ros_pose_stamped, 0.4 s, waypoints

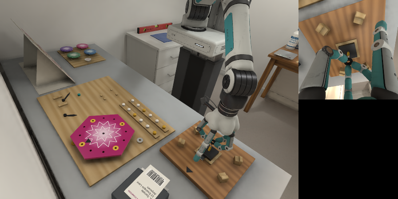R 495 492 886, 0 0 -100, -37 93 0, 17, tips 0 -16 132, 99 -32 141, 9 13 132, -10 13 132, -103 -33 138. Base. Camera 975 635 1378, -56 -57 -60, -75 65 8
pose: {position: {x: 0.4946, y: 0.4917, z: 0.8860}, orientation: {x: 0.186, y: -0.982, z: -0.002, w: 0.000}}
gripper: {position: 0.0168}
thumb: {thumb_x: 0.0000, thumb_y: -0.0163, thumb_z: 0.1321}
index: {index_x: 0.0990, index_y: -0.0325, index_z: 0.1405}
middle: {middle_x: 0.0094, middle_y: 0.0134, middle_z: 0.1321}
ring: {ring_x: -0.0097, ring_y: 0.0134, ring_z: 0.1322}
little: {little_x: -0.1025, little_y: -0.0328, little_z: 0.1382}
base: {forward: 0.0000, left: 0.0000, turn_left: 0.000}

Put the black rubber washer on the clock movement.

pose: {position: {x: 0.4947, y: 0.4913, z: 0.8654}, orientation: {x: 0.186, y: -0.982, z: -0.002, w: 0.000}}
gripper: {position: 0.0018}
thumb: {thumb_x: 0.0000, thumb_y: -0.0138, thumb_z: 0.1308}
index: {index_x: 0.1017, index_y: -0.0334, index_z: 0.1385}
middle: {middle_x: 0.0069, middle_y: 0.0114, middle_z: 0.1302}
ring: {ring_x: -0.0079, ring_y: 0.0114, ring_z: 0.1307}
little: {little_x: -0.1028, little_y: -0.0334, little_z: 0.1379}
base: {forward: -0.0001, left: 0.0001, turn_left: 0.000}
